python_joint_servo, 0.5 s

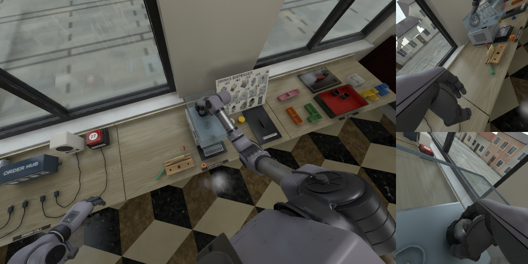R joints 19 13 82 27 -68 -24, 575 -323 188, -2 0 -100, 93 36 -1, 50, tips 15 15 124, 23 80 125, 5 80 125, -12 42 56, -28 40 51. L joints -19 59 118 70 -53 -28, 389 390 249, 0 0 -100, -71 71 0, 31, tips 15 -24 124, 22 -69 126, 5 -69 125, -13 -70 122, -33 -70 110. Torso joints 613. Base. Camera 208 -33 942, 32 -22 -92, -57 -82 0
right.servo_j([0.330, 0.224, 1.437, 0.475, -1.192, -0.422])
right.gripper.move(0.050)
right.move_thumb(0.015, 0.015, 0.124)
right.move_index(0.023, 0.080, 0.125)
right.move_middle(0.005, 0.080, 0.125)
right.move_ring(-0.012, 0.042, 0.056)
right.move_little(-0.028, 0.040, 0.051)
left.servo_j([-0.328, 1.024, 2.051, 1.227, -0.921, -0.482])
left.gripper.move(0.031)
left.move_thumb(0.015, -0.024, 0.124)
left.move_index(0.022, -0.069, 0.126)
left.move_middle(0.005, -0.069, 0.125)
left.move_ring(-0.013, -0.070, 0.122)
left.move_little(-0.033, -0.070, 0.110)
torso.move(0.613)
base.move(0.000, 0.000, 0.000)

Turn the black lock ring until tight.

right.servo_j([0.295, 0.027, 1.408, -0.263, -1.125, 0.499])
right.gripper.move(0.036)
right.move_thumb(0.016, 0.039, 0.119)
right.move_index(0.023, 0.067, 0.124)
right.move_middle(0.005, 0.069, 0.123)
right.move_ring(-0.011, 0.041, 0.057)
right.move_little(-0.027, 0.040, 0.051)
left.servo_j([-0.325, 1.018, 2.052, 1.222, -0.926, -0.482])
left.gripper.move(0.030)
